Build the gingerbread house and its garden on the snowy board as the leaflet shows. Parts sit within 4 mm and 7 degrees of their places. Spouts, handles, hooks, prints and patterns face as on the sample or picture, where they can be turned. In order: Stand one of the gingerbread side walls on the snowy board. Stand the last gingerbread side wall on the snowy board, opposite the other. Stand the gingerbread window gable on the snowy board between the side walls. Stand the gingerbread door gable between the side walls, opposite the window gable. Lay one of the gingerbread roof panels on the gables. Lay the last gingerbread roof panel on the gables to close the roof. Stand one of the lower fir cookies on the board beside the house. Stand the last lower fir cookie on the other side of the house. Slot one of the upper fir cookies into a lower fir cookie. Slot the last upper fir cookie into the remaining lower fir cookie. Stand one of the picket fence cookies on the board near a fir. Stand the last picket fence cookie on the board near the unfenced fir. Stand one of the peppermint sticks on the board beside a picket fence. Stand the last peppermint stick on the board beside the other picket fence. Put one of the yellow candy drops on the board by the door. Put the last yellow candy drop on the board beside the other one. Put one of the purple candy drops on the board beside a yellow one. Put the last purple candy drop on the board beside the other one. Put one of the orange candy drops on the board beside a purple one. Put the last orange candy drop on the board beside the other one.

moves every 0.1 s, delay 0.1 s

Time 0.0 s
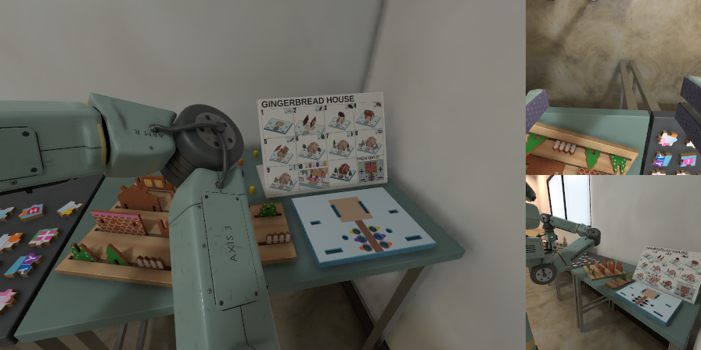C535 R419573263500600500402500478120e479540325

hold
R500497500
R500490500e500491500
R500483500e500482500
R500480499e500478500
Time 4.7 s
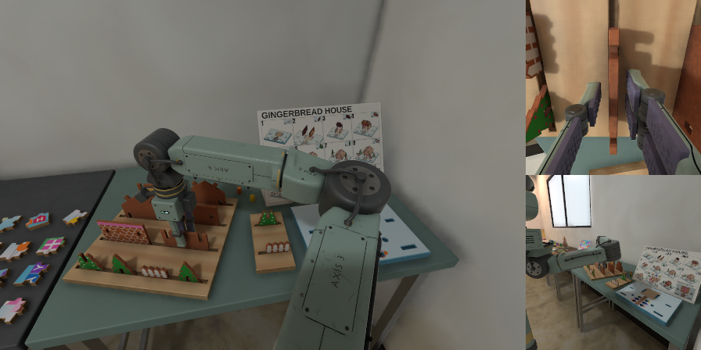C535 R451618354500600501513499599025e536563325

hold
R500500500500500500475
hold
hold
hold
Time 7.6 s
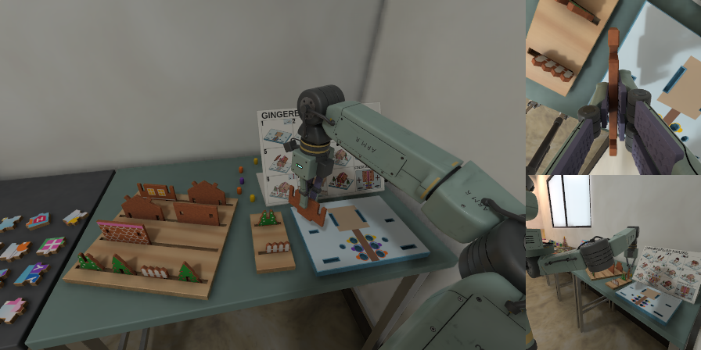C535 R531600367500600500580500560007e572557288

R551504517500517499500
R552505518501517500500
R551507519501515500500
R551510520500514499500
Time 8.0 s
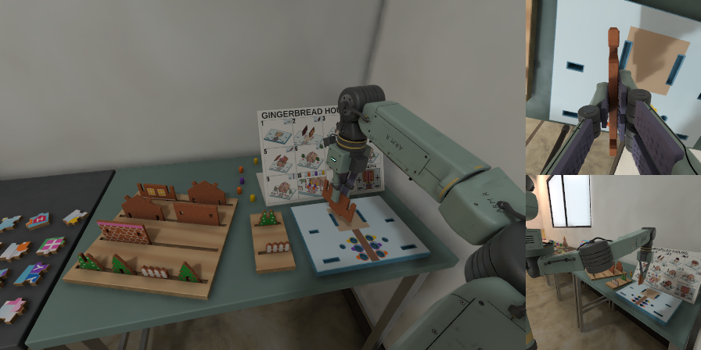C535 R553602374499600500593501538007e573559288

R543514518500511499500
R532519514501509499500
R519519509501506499500
R508516505
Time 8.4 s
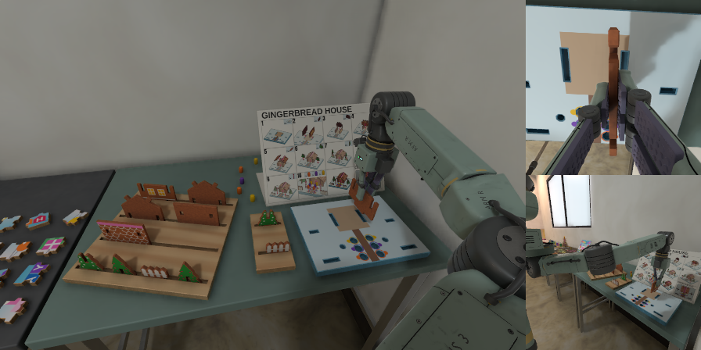C535 R572608381499600500598501521007e571562292

R501510502
hold
hold
hold
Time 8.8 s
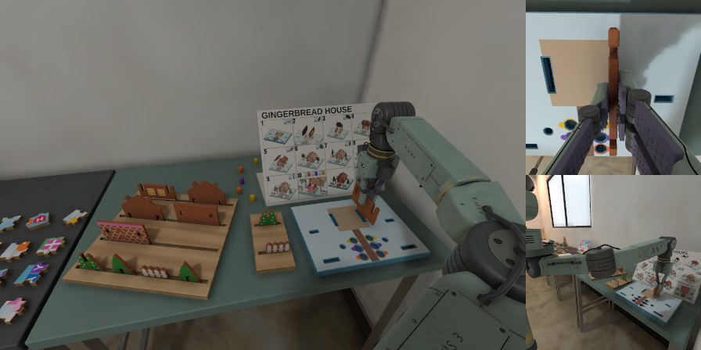C535 R575613382500600500598500518007e571564293

R499502499
R500505498
R500507498
R500506499
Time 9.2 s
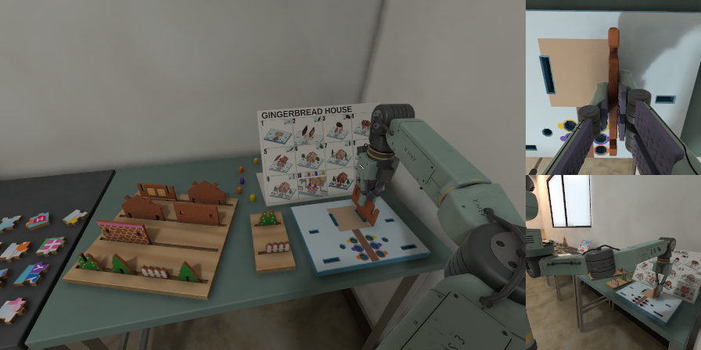C535 R575614382500600500598500518007e572565292

R500506500
R500506500
R500506500
R500505500
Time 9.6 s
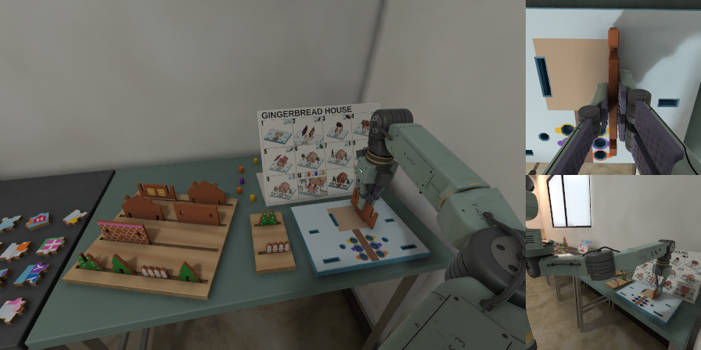C535 R575617382500600500598500519007e572566292

hold
hold
R500500500500500500518
hold
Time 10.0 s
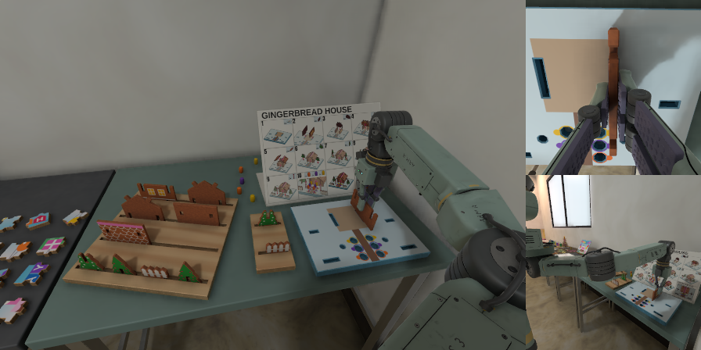C535 R575618382500600500598500519007e572567292

hold
hold
hold
hold
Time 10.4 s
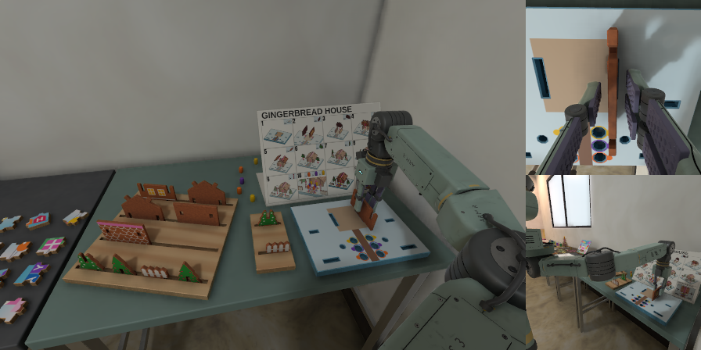C535 R575618382500600500598500518025e572567292

R499499500
R499493500
R500485500
R499474500
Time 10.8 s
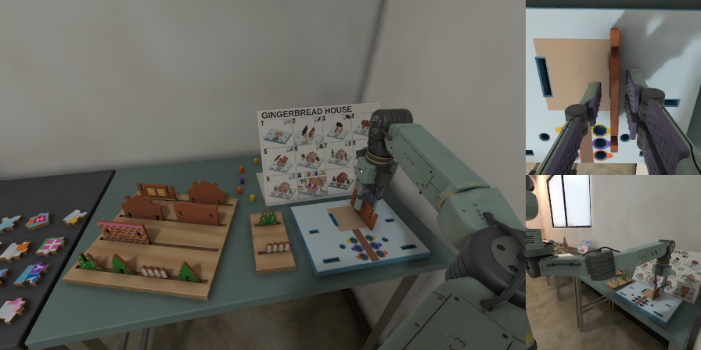C535 R574615382500600500598500519025e572566292

R494467499500498500500
R480472498500495500500e496488501
R466482495500492500500e499494499
R457494494500490500500
